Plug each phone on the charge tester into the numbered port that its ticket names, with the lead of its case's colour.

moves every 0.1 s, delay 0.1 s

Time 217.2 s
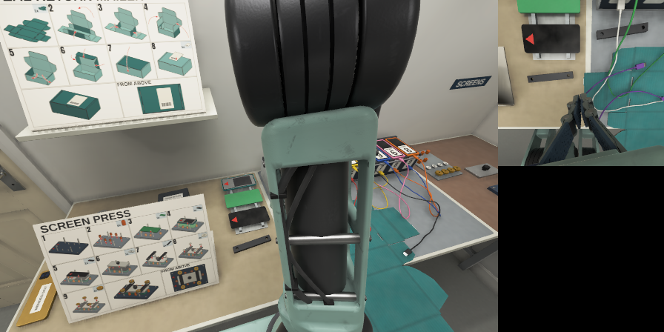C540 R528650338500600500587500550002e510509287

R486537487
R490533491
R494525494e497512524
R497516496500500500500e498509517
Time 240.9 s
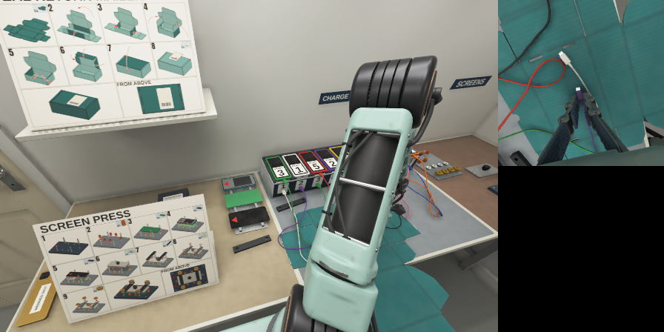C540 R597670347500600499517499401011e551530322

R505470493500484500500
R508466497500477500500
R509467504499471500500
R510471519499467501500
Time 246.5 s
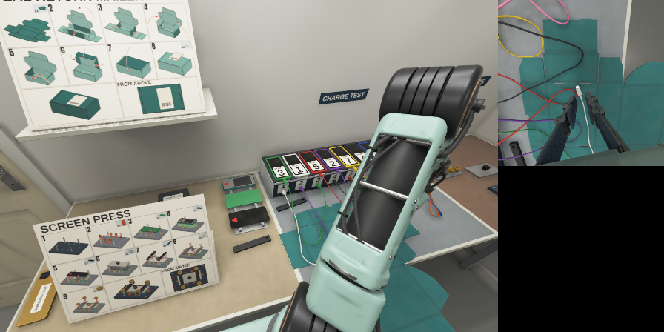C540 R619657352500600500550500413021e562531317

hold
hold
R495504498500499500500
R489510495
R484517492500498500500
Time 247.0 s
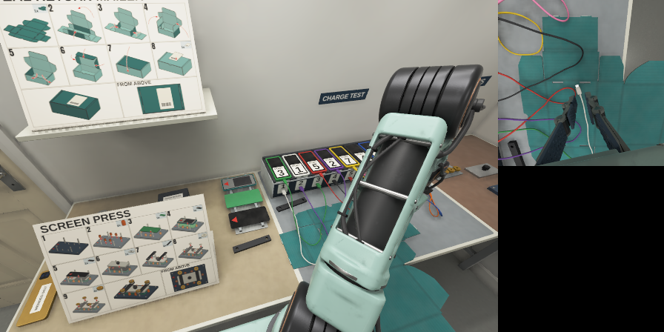C540 R618659351500600500551500414021e561531317

R482523490500498500500
R488522492
R495517497500499500500
R499509499
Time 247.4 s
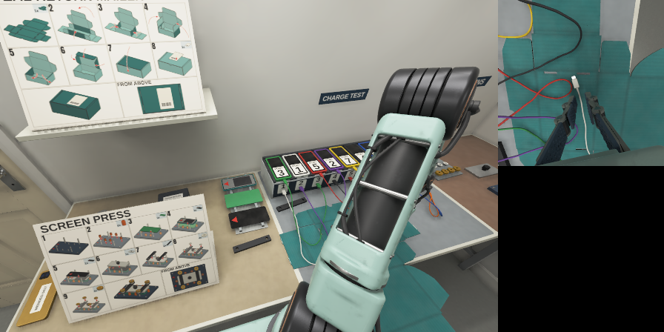C540 R612667348500600500552500415021e562531318

R500503500
hold
hold
R500501500
R500503500
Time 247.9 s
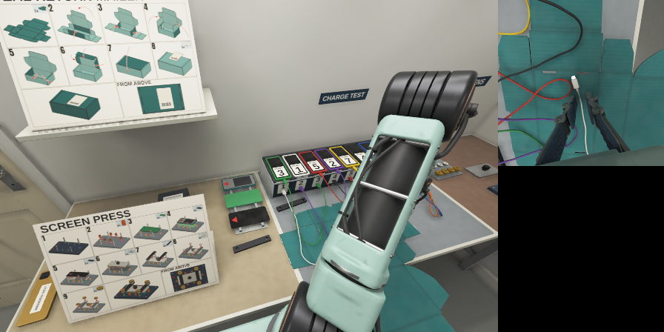C540 R612669348500600500553500415021e562533319

R500505500
R500505500
R500504500
R500500500
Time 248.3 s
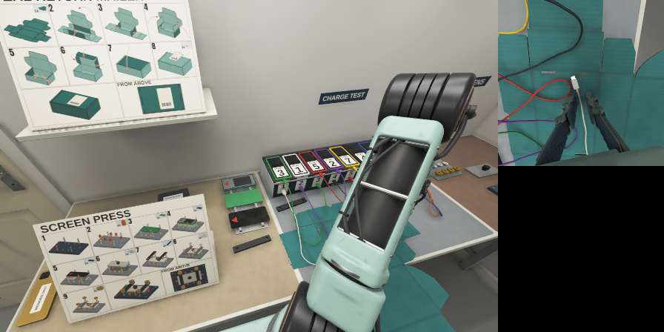C540 R612671348500600500553500415021e563533320

hold
hold
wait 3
R500500500500499500500
R501499500500498500500
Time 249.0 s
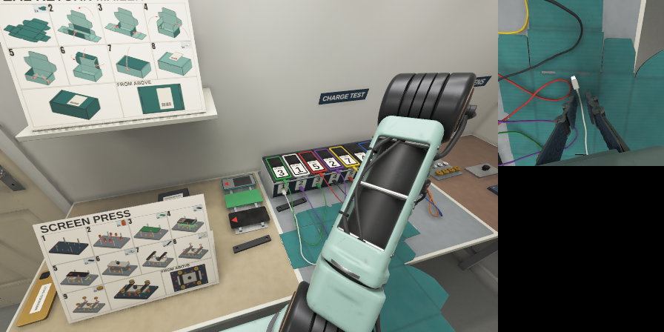C540 R612671348500600500553500415021e563533319

R503499503
R506500507
R508501507
R510500507
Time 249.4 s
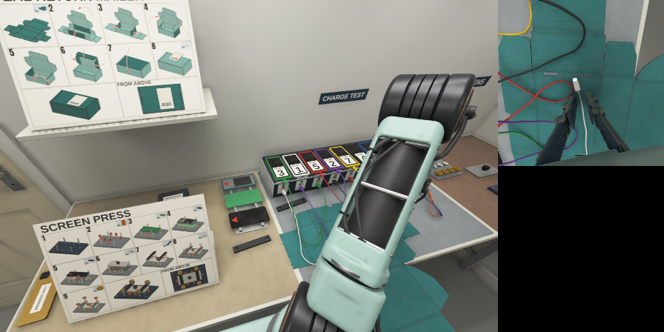C540 R613670349500600500554500416021e564534320

R511500506
R510500505
R506500503
hold
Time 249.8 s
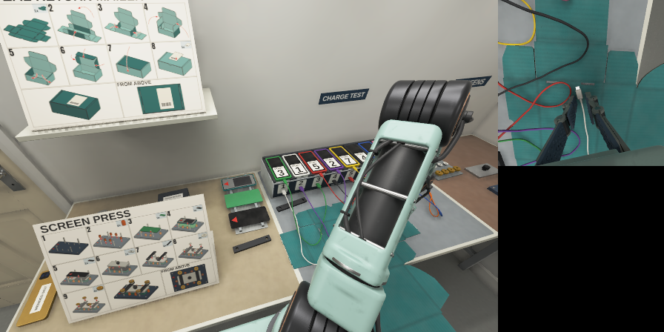C540 R617670352500600500554500416021e565536321

hold
hold
R500502501
R500503501500500500479
R500502501
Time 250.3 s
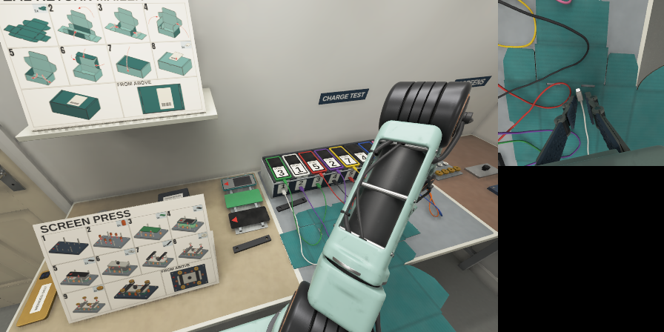C540 R618670352500600500554500416021e566537321

hold
hold
hold
hold
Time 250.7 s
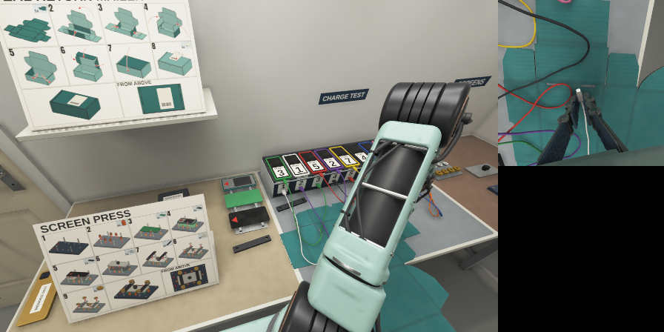C540 R618671352500600500554500416011e566537321

R500500501
R498494500
R496487498500499500500
R491477498500497500500
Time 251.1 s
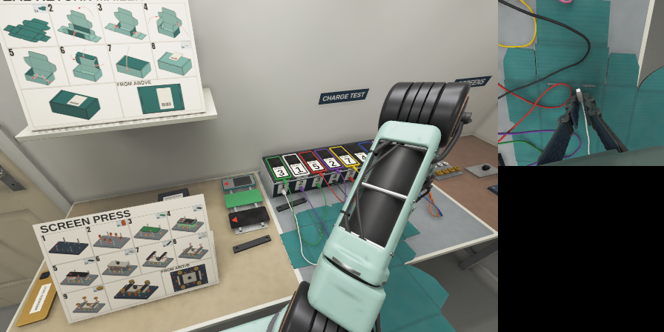C540 R618670352500600500554500416011e565536321

R484471499500493500500
R474471503500485500500
R465475508499477500500
R460477511499472500500
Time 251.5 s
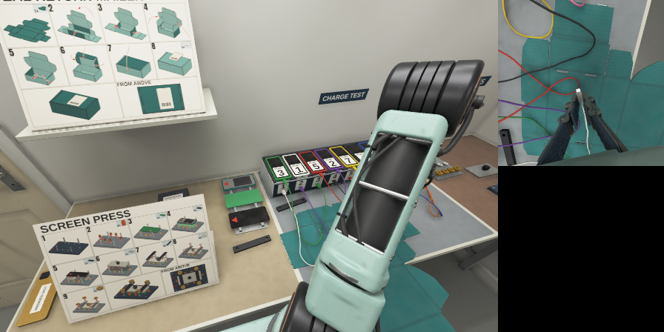C540 R611659352500600501564500423011e558528316

R457477512499470501500
R456478514500470501500
R456480518500471501500
R459484524499473501500
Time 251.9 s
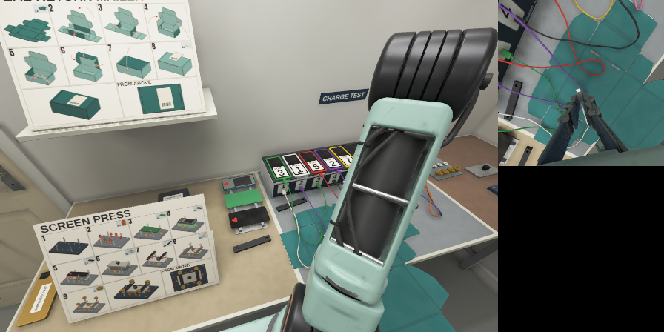C540 R592648358501600500591500458011e548519309

R461488530499474500500
R463493536500476500500
R465497540500478501500
R468500542500480501500
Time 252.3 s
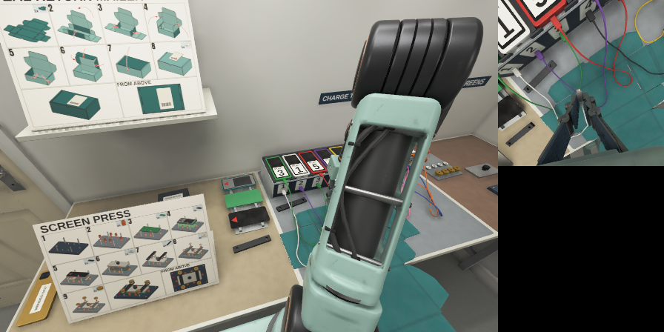C540 R575643370501600499600499496011e542518310

R471501542501482501500
R476504541501487500500
R483506538501493500500
R489507529501497500500
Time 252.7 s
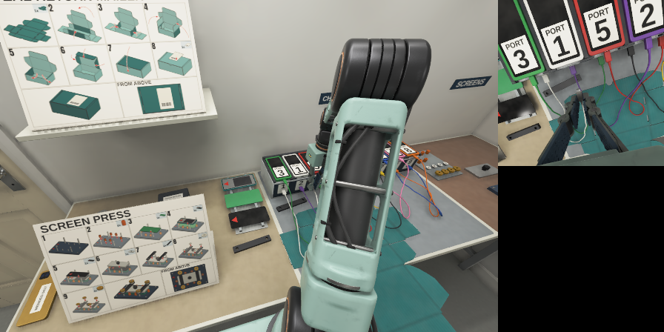C540 R562643388500600499597500522011e540524319

R494505518
R498503508
hold
hold
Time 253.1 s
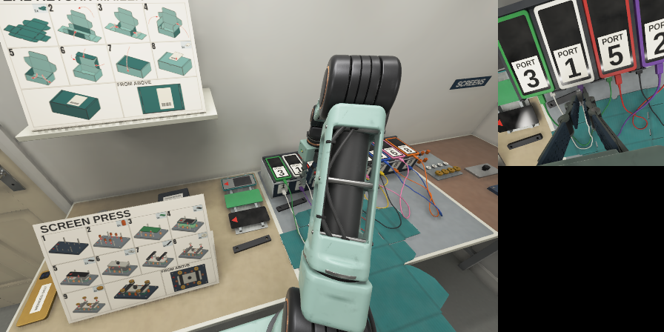C540 R559646397500600500597500525011e539529325

hold
hold
R500499504
R499499507
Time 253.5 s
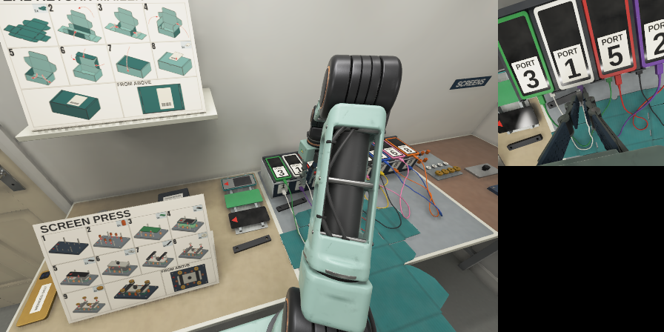C540 R559646397500600500597500525011e539529325

R499500508
R499501508
R498500508
R497500510
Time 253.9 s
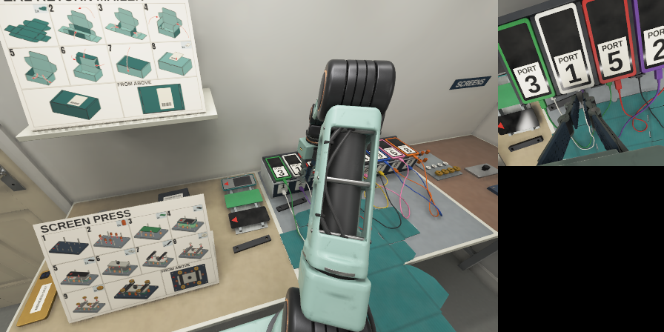C540 R559645400500600499597500525011e539531327

R497500512
R497500512
R497500511
hold
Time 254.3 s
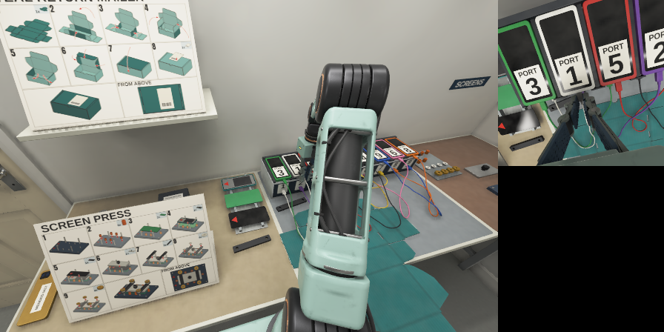C540 R558645402500600498597500525011e539533329

hold
R499500505
R500500500503500501517
R500500499
hold
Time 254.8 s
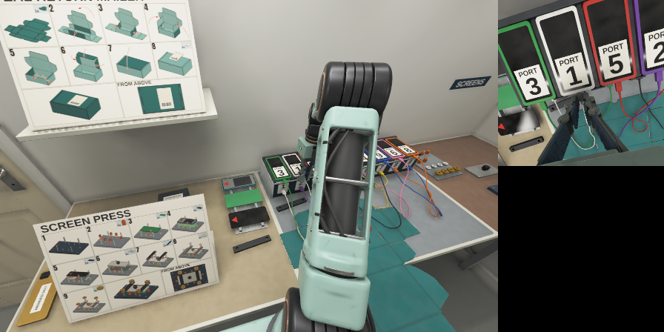C540 R559645401500600499597500525011e540532328

hold
hold
hold
R501498499
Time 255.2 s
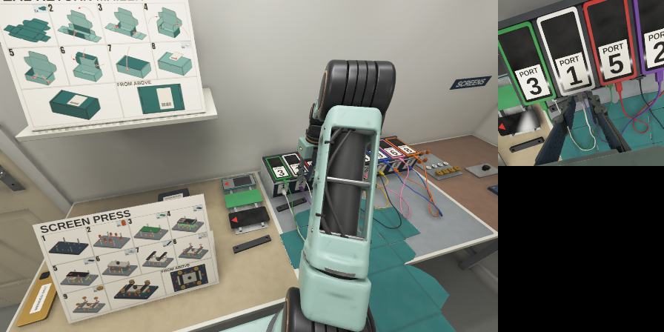C540 R558645401500600500597500525028e540531327

R501492499
R500485497500500500532
R499475488
R497468474
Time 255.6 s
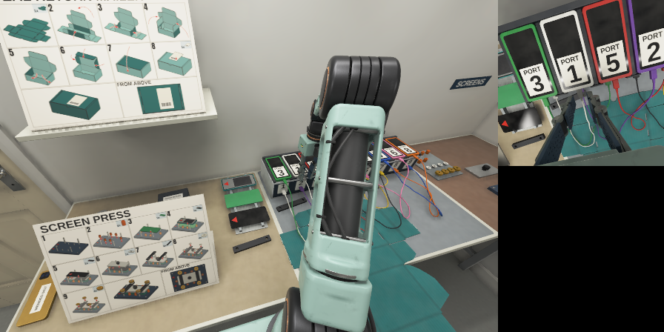C540 R559641399500600500597500525030e539529325

R496469459
R495475449
R494480443499500500500
R494483443
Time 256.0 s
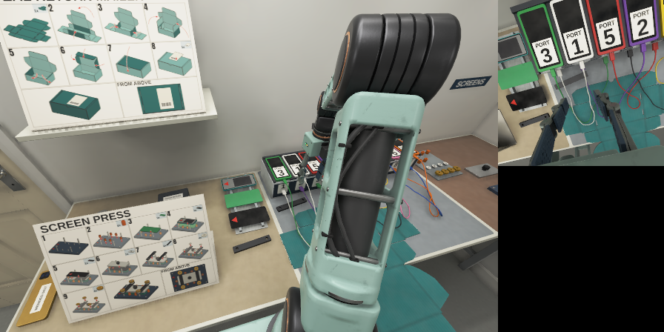C540 R557628381500600501597500525060e537517309

R494486446
R495487451
R496491465
R498495479
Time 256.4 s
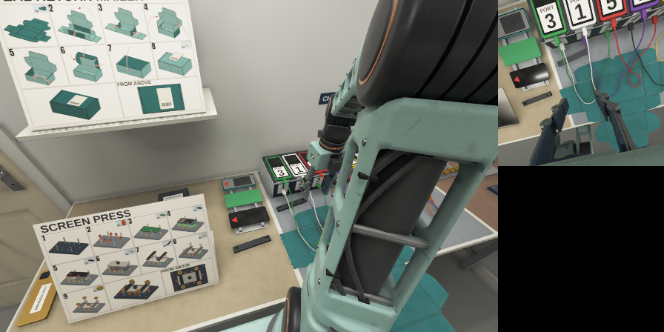C540 R555622359500600501597500525060e532508288

R500498491
hold
hold
hold
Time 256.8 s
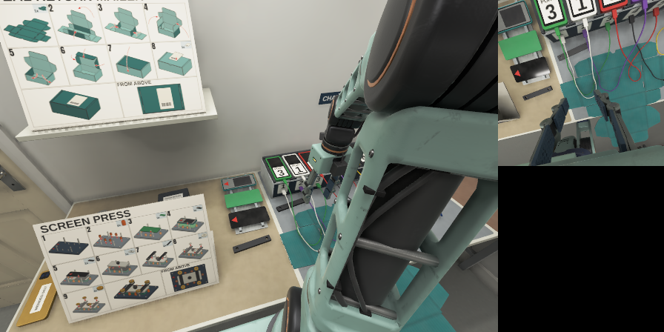C540 R554621355500600500597500525060e531506282

hold
hold
hold
hold
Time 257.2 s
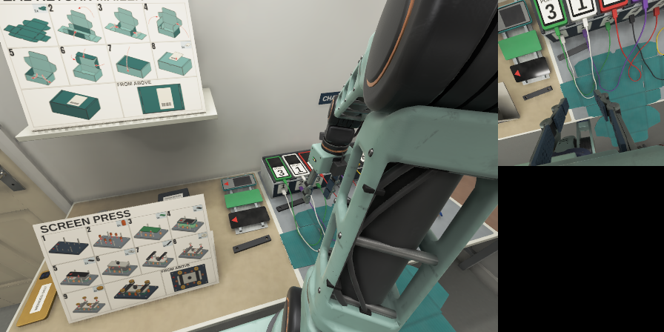C540 R554621355500600500597500525060e531506283

hold
hold
hold
hold
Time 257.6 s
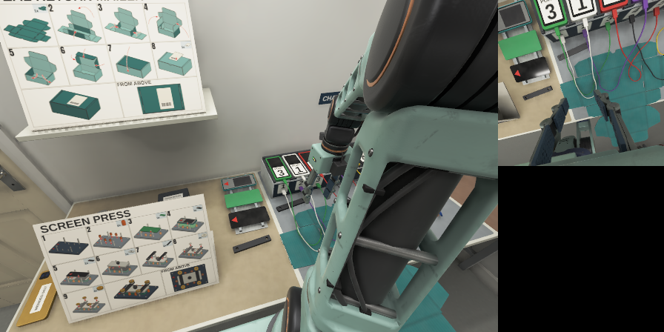C540 R554621355500600500597500525060e531506283

done
